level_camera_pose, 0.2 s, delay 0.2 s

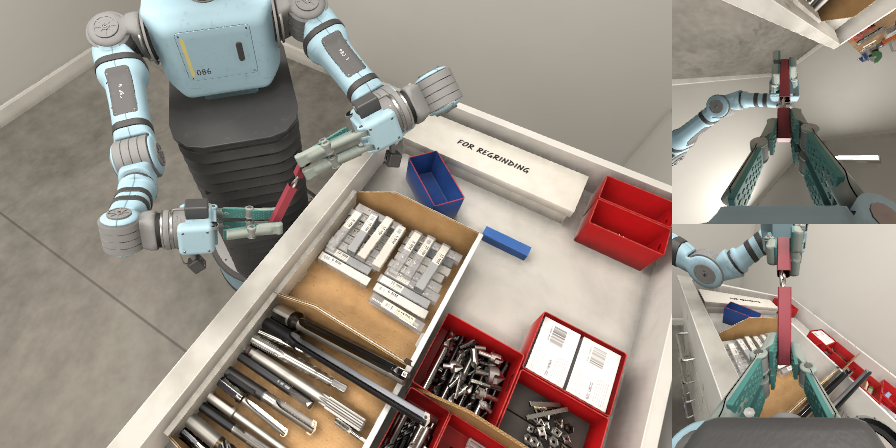R -119 601 385, 96 20 19, 26 -40 -88, 15. L -50 509 448, -89 26 -38, 26 -40 -88, 15. Camera 839, -1 84 54, 100 1 0
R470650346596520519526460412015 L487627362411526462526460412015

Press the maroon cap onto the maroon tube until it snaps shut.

R470650346596520519526460412000 L486629360411526462526460412000
